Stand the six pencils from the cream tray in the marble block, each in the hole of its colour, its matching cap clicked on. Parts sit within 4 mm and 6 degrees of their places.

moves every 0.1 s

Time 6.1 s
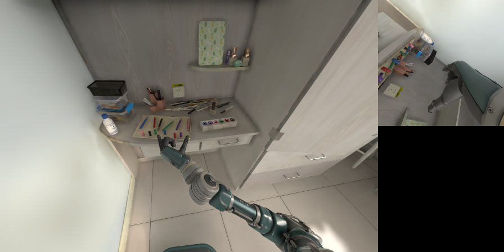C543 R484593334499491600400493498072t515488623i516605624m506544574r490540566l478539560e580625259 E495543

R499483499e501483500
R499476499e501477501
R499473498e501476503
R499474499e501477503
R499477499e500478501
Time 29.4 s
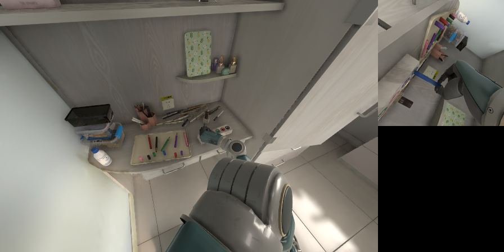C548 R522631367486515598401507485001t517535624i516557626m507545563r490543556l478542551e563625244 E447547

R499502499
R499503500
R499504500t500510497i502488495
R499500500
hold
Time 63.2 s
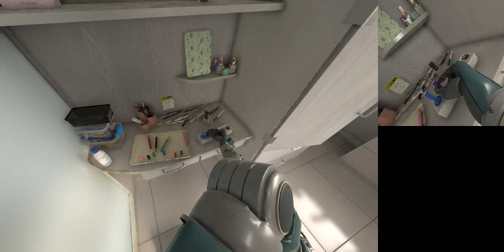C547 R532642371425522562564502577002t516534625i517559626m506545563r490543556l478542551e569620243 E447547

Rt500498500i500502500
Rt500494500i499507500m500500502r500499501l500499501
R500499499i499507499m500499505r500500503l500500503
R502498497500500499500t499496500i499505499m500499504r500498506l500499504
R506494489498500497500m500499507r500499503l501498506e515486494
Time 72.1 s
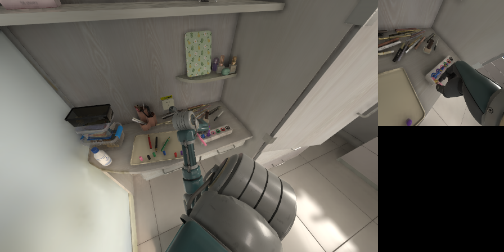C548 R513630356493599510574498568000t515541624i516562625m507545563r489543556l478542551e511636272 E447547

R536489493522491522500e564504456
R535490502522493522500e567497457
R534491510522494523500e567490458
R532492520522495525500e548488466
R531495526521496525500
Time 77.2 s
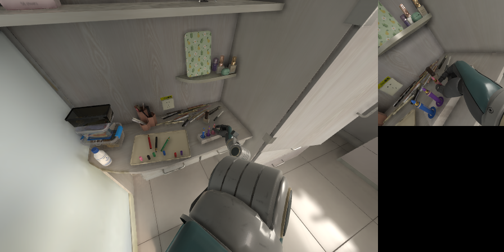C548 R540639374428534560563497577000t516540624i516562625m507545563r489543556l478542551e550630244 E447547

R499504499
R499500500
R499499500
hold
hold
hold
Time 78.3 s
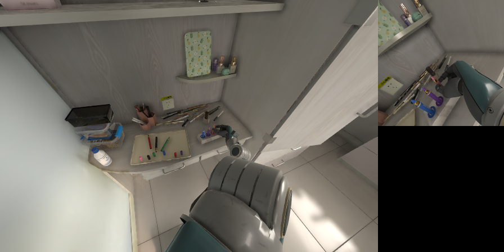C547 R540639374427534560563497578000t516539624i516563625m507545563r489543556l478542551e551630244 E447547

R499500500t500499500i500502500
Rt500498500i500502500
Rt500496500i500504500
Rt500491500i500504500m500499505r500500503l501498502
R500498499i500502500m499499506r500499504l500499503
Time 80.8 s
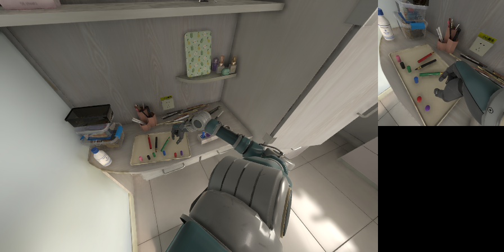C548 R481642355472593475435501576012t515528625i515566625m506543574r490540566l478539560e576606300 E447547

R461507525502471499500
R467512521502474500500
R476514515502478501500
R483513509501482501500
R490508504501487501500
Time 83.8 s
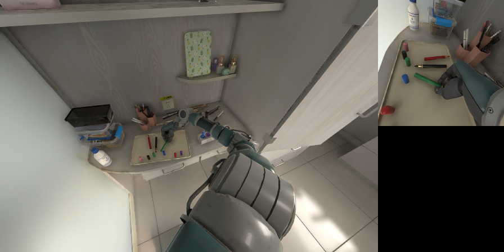C548 R466657366489594468406500534003t516533625i516559626m506544574r490540566l478539560e554607320 E447547

R499502498i500498500
Rt499507498i500496499
Rt500511496i501492497m500500497r500500497l501500498
Rt500514495i502490496
Rm500500497l501501497
Rt500514496i502490497m500500497r500500497l501500497
Rm500500497
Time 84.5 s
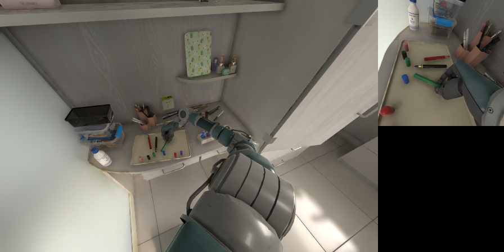C548 R466657366489594468406500534000t517535625i517557625m506544570r490540562l479540556e554607320 E447547

Rm500500497r500500497l500500498
Rm500500497r500500497l500500498
hold
Ri501490496m500500497r500501497l500501498
R500500498
R500495498m500500497l500501498
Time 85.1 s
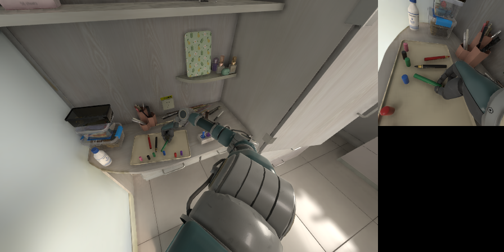C548 R466657366489594468406500534000t516535625i517556625m506544566r490540558l478540553e554607320 E447547

R500487498
R500473499501499501500t501511497i501491497m500501498r500501499l500501498
R503464498501498501500t501507498i501494498m500501500l500501499
R509460494501495500500t501506498i501495498m500500502r500501500l501500501
R516462490501491499500r500501502l501499502
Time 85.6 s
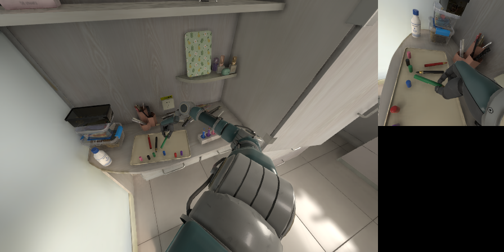C548 R467646365489594469405499532001t516535625i516558626m506545563r490542557l478542551e558601322 E447547

R526467485503485499500t501507498i501493498m500499502r500500502
R536475480506480499500t501508498i501492498m500500501
R545482475510476499500t501509497i501491497m500500499r500500499
R551487473514474500500t501511497i501490497l500501499e534493477
R553490476519475501500i502489496m500501498r500501498
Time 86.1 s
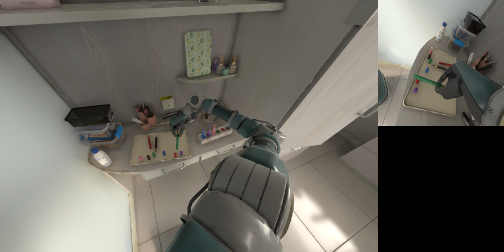C548 R487631356500598481400499495000t516536625i516557625m506544565r490542558l479541553e573593317 E447547

R553491481522477503500t502512496i502489496l500501499
R553491488524481505500l500500499
R553492494526484507500m500500499r499501499
R553492501527487509500t501508498i501492498
R552493508528489510500m500499501r500500501l501500501
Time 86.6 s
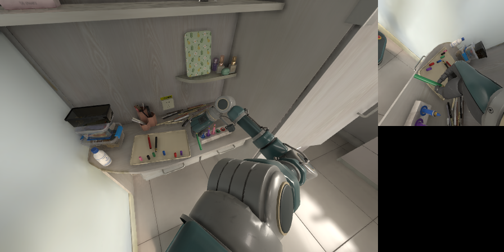C548 R514626353490596524407499464000t517536625i516557626m506545563r490543556l478542551e586601291 E447547

R551494516528491511500
R550495523528492513500i501492497m500499503r500499502l501499502
R546495530528494514500
R542497534528496514500
R535503532527497513500
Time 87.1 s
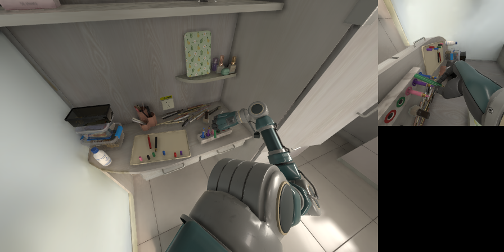C548 R538622367464568564413500452000t517536625i516557626m506544566r490542559l479541553e583611274 E447547

R528511527524498512500
R520516520520498510500
R513516514516499508500
R506510507511500506500
R501505502506500503500
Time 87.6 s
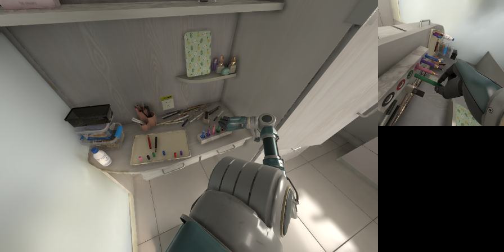C548 R547627377453539579414501449000t517536625i516557626m506544566r490542559l479541553e574619275 E447547

R499501499503500501500t501506498i501495498
R499500499m500500501r500500501l500500501
hold
hold
hold
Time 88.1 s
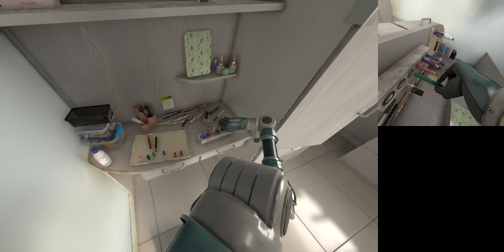C548 R548628377452534581414501449000t517536625i516558625m506544567r490542559l478541554e573619275 E447547

hold
hold
R498499500
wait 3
R499501500500500499500
R499502500501500498500
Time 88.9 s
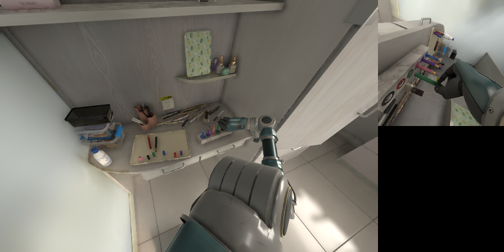C548 R547628377453535581414501449000t517536625i516558625m506544567r490542560l478541554e573619275 E447547

R499503500501500498500
R499504500
R500505500
R500505500
R499504499
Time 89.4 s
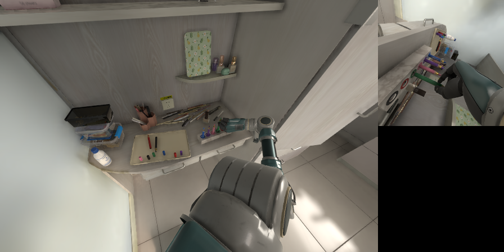C548 R548630378453535581414503449000t517536625i516558625m506544567r490542560l478541554e572620275 E447547

R499503499
R499502499
R499502499t500505499
R499502499
R499503500
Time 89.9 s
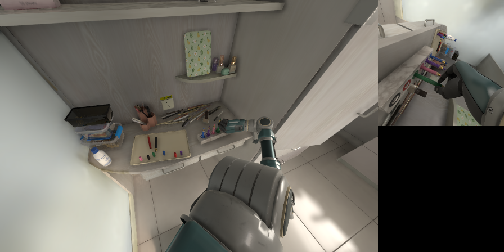C548 R547632378453535581414503449000t517535625i516558625m506544567r490542560l478541554e572620275 E447547

R499503500
R499504499
R499505499
R499505499
R499505500
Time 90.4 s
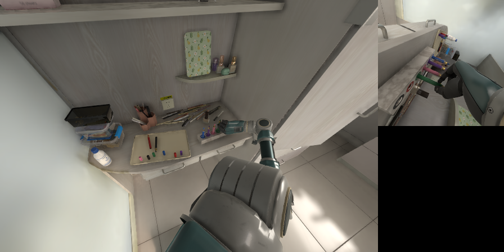C548 R547634378453535581414503449000t517535625i516558625m506544567r490542560l478541554e571620275 E447547

R499505500
R499505499
R499505499
R499505499
R499505500
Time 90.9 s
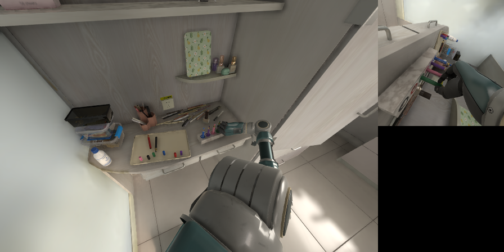C548 R547637378453535581414503449000t517535625i516558625m506544567r490542560l478541554e571621275 E447547

R500506500
R500505500
R499505499
R499504499
R499504499500500499500
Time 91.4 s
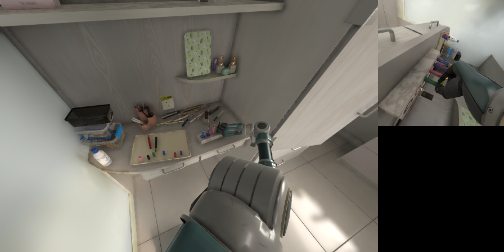C548 R547640378453535581414503449000t516535625i516558625m506544567r490542560l478541554e570621275 E447547

R499499500t502508498i501492498
Rm500500499r500500499l501500499
R500499500500500500500
hold
hold
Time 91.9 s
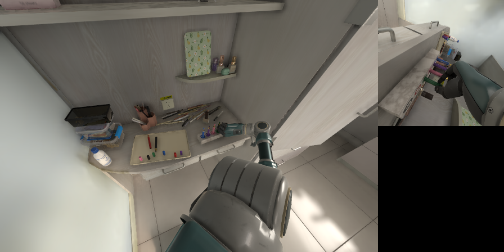C548 R548639378453535581414504449000t516536625i516557626m506544566r490542559l479540553e570621275 E447547

hold
Rt501504499i501496499
R499500499500501500500t500501500i500499500
Rt500499500i500501500
Rt500498500i500502500
Rt500498500i500502500
Rt500497500i499503500
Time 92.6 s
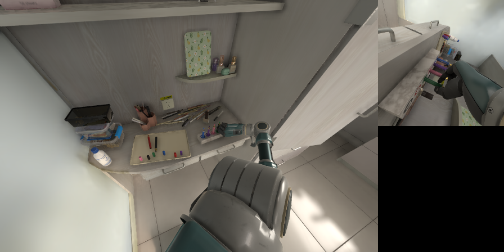C548 R548639378454535582414504450003t516533625i516559626m506544566r490542559l479540553e570622275 E447547

R499499499t500493500i499506500m500500502r500500502l500500502
R500498497t499495499m500501504
R502495489498500498500
R502492482495501497500m500501504r500500502l500500502
R497491477490503495500
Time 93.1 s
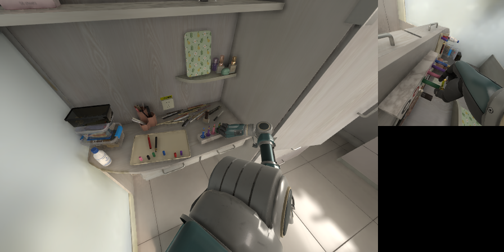C548 R548638374455538581413504450012t515528624i515565626m507545570r490542561l478540555e571621271 E447547

R490492476486506494500r500500502
R480494479482510492500m500500502r500500502l500500502
R471496484480515492500
R466498485479520493500r500500502
R465500485480523495500m500499501l500500501
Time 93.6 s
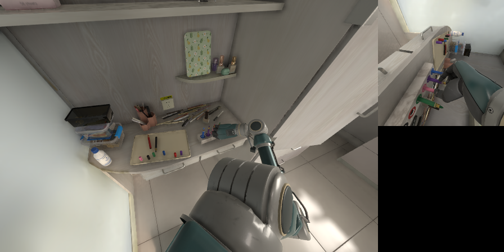C548 R539636364479567571405502469013t515528624i515566626m507545573r490542564l478540558e575619261 E447547

R465501483482525497500r500499501e492506492
R465501482483527499500r500499501e484511493
R465500482485528501500l501499501e477516495
R465500484487529502500r500499501e473518497
R465501486489530502500e479513501
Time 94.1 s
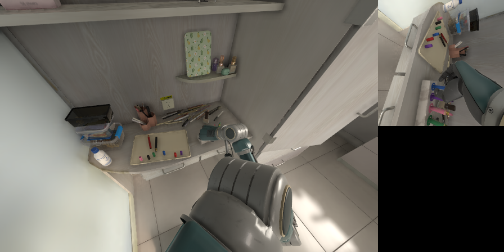C548 R522638355510585552401501517012t515528624i515566626m507544574r490541565l479539559e566625258 E447547

R465501489491530503500e486509507
R466502491492530504500e483510511
R466502493493531504500e473514515
R465501495494531504500e470513519
R464501497495531504500e470511525
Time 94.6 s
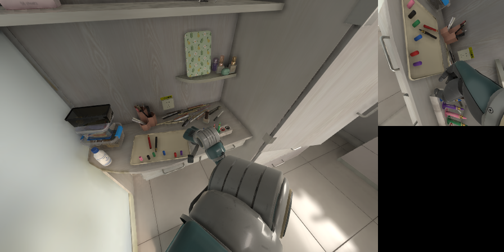C548 R505639350526592529424501565012t515528624i515566626m507544574r490540566l479539559e555631264 E447547

R464501500496532504500e467510528
R464502502497532505500e458511526
R463501504499531504500e454509527
R462501506499531504500e453505528
R462501509499531504500e455499532
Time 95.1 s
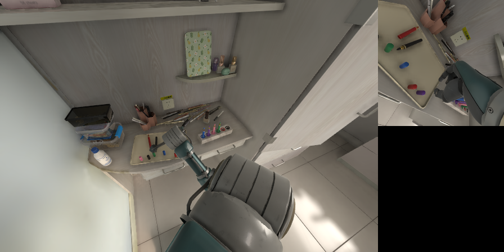C548 R486640350529595509471500596012t515528624i515566626m507544574r490540566l479539559e534635278 E447547

R462501510500532504500e449496527
R462501512501532503500e442494520
R461500513501531503500
R460500516501531502500
R460501518501531502500e434480512
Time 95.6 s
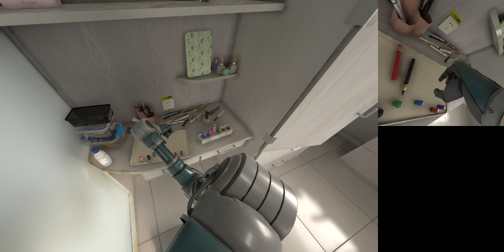C548 R466641357524597494527500596012t515528624i515566626m507544574r490540566l479539559e504631288 E447547

R460501517501531502500
R462501516501531502500
R464501514502531501500
R467503513502531501500
R471509509501529501500
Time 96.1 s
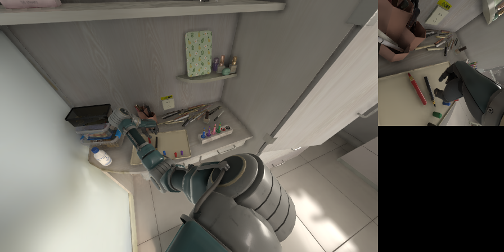C548 R448642364516597485570499571012t515528624i515566626m507544574r490540566l479539559e476614296 E447547

R477514507501526501500
R484515504501522501500
R491512503501517501500
R496507501501512501500
R499502499500507500500
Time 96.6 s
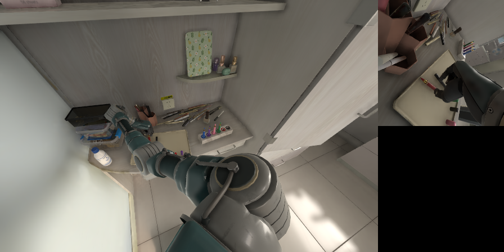C548 R438649368508598481593499537012t515528624i515566626m507544574r490540566l479539559e466599304 E447547

R500499498500503500500
hold
hold
hold
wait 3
R502499498
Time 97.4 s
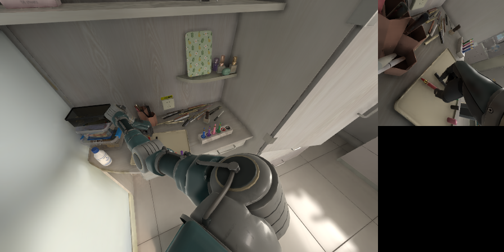C548 R438649368508598481594499534012t515528624i515566626m507544574r490540566l479539559e465598305 E447547

hold
hold
hold
R501502498
R502505498500500501500
R502510498
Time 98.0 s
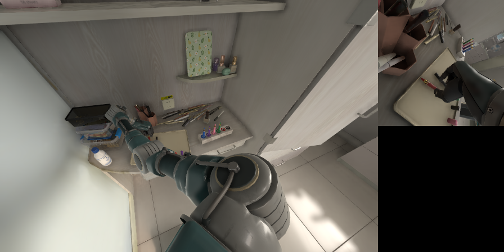C548 R438650367507598481594500534012t515528624i515566626m507544574r490540566l479539559e466599305 E447547

R501514499
R500515499
R500513498t500503500i500495500
R501508498t500505500i501493500
R501505499i501493500
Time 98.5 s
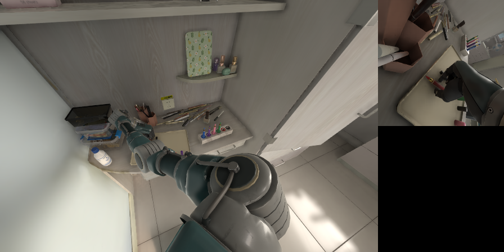C548 R438656367507598481594500534010t515529624i515563626m507544574r490540566l479539559e466599305 E447547

R501502499t500504500i501493499
Rt500504500i501493499
Rt500504500i501492499
Rt500502500
Rt500503499i501494498
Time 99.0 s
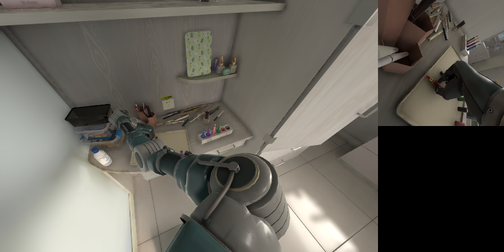C548 R438657368507598481594500534002t515534625i516559627m507544574r490540566l479539559e466598306 E447547

Rt501507497i502490496m500500498r500500498l500500498
R500501498t501511496i502487495m500500497r500500497
R500495498m500500497l501500497
R500486497m500500497r500500497
R500473498500500500500m500500497r500500497l501501498
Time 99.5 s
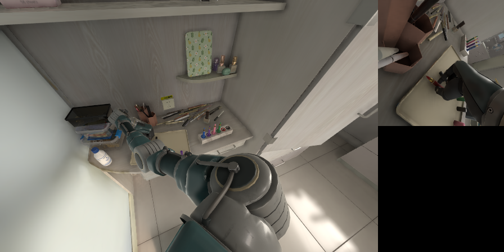C548 R438655367507598481594500534000t515535624i516556626m507544570r490540563l479539557e466599305 E447547

R501463498m500500497l500500498e494495496
R500455499m500500497r500500497l500500498e484488490
R500452498e477481486
R500452498i502489496m500500497r500501497l500501498e476477486
R501453498e479475489
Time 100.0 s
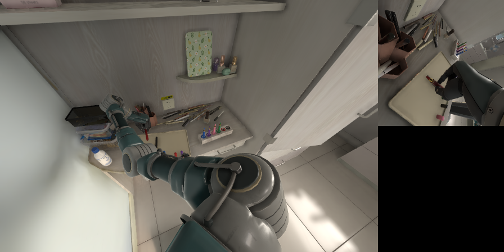C548 R438636367507598480594500534000t515535624i516556626m507544567r490540559l479540554e458593299 E447547

R504459499500499500500e485480492
R509466500501497500500m500501498r499501498l500501498e491489493
R520476501502493500500t501507498i501493498e502510492
R531484501504489501500t501505499i501495499r500502499l500501499e514530492
R544491502508486503500m500499502r500501501l500500501e528547492
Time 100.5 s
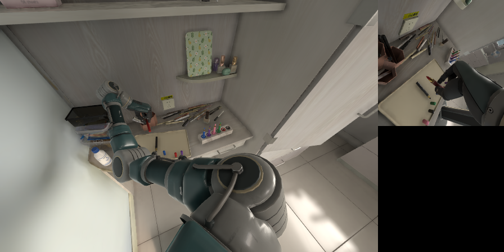C548 R446618368507598484591500542002t516534624i516557626m507545563r490542556l478541551e456594294 E447547

R553493503512484506500t500506498i501493497e542555495
R561494503514484509500t501508498i501492497m500500501e557558501
R564493503516485511500t501509497i501491497e563553503
R565493503517488513500t501511497i501491497m500501498r500500499l501500499e556542496
R565493503518490515500t501512497i502490497e549533489
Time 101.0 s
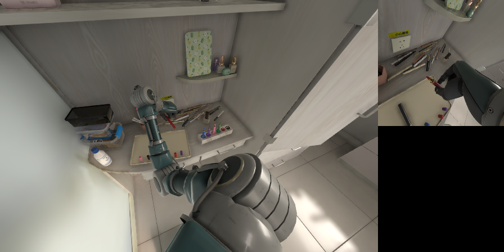C548 R476615372492599509576500565001t516534624i516556626m507545565r490542558l478541552e483621292 E447547

R565493503518492516500r500501498e547527487
R566493504518494516500t501508498i501493498e544523486
R566494504517495517500t500504498i500495498m500499501r500500501e538517485
R566495504517495518500m500499502r500499502l500500502e534514485
R566495504517496518500l500499502e532511487
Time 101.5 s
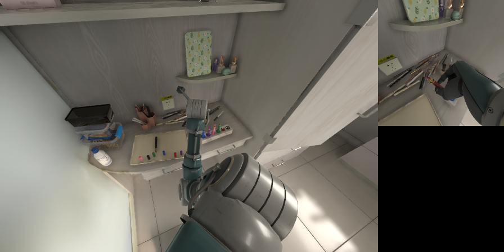C548 R509611375461585536568500573002t515534624i516556626m507544565r490542557l479541552e504632285 E447547

R566495505517497518500t501506499m500500502r500499502l500499502
R566495505517498519500
R565496505517498519500
R560497504516498519500
R555497504516498519500
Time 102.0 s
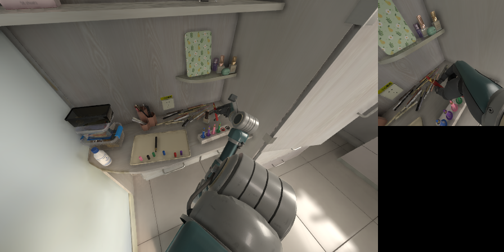C548 R541608379436554554564499577001t516534625i516557626m507544566r490541559l478540554e518635282 E447547

R545500503515499518500m500500501e506498509
R535505501513500515500e499497509
R521515501510500512500
R512524500507500509500
R505534500505500506500
